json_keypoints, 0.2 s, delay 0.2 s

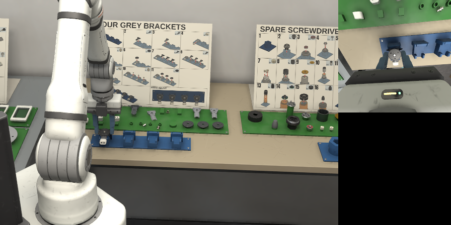R 388 257 48, 1 1 -100, 68 -74 0, 37. Base. Camera -545 -913 1024, 62 59 -52, 70 -71 2
{"arm": {"points": [386.5, 256.0, 167.5, 368.7, 278.4, 47.5, 407.6, 236.2, 47.6]}, "base": [0.0, 0.0, 0.000]}

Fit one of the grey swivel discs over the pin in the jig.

{"arm": {"points": [386.4, 256.5, 164.3, 370.3, 276.9, 44.2, 406.2, 238.0, 44.5]}, "base": [-0.1, 0.0, 0.000]}
